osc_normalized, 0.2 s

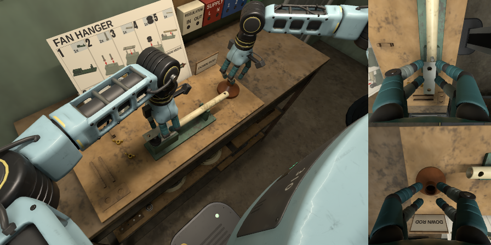R 449 -335 96, 0 -1 -100, 3 100 -1, 25, tips 19 -21 131, 19 21 131, -19 21 131, -19 -21 131. L 422 8 118, 0 1 -100, -100 4 0, 20, tips 19 18 130, 19 -18 131, -19 -18 130, -19 18 131. Base. Camera 161 178 625, 39 -38 -84, -64 -76 5

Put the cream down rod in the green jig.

[0.000, 0.000, 0.000, 0.000, 0.000, 0.000, 0.55, 0.000, 0.000, 0.000, 0.000, 0.000, 0.000, 0.000, 0.000, 0.000, 0.000, 0.000, 0.000, -0.015, -0.036, -0.015, 0.000, 0.000, 0.000, 0.91, 0.000, 0.000, 0.000, 0.000, 0.000, 0.000, 0.000, 0.000, 0.000, 0.000, 0.000, 0.000, 0.000, 0.000, 0.000]
